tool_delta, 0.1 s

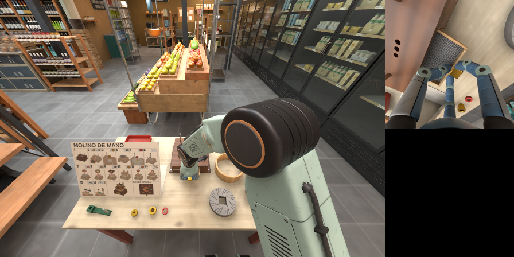R -17 652 354, 0 100 10, -1 10 -100, 13, tips 0 -5 145, 17 10 145, -16 10 145. Base. Head 0 41. Camera 717, 0 66 75, 100 0 0

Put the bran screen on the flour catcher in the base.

R500500500500500500487t500505497i487495494m513495494 B500500500
